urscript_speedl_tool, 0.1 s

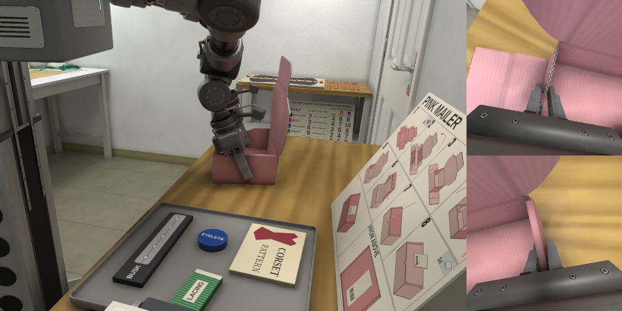R 43 352 826, 40 91 -1, -3 0 -100, 13. L 48 348 1072, 42 91 -1, -3 0 -100, 14. Base. Camera 383, 1 35 94, 100 -3 0

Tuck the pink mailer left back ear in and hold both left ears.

speedl(in_tool([0.027, -0.007, -0.008, -0.02, 0.21, 0.07]), a=5) # right
rq_move(224) # right
speedl(in_tool([0.000, 0.000, 0.000, 0.00, 0.00, 0.00]), a=5) # left
rq_move(222) # left
set_base([0.000, 0.000, 0.00])
